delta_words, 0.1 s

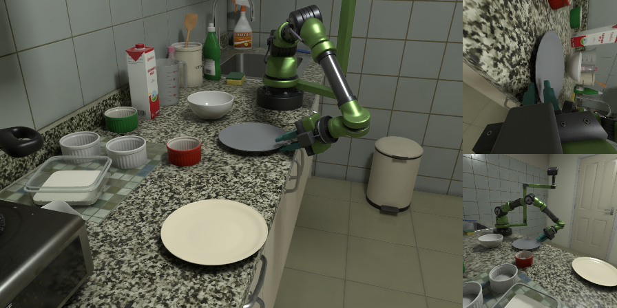R 141 451 973, -69 50 53, -40 -87 30, 18. Camera 476, 0 45 90, 100 0 0

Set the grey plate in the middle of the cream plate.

R left 1 away 1
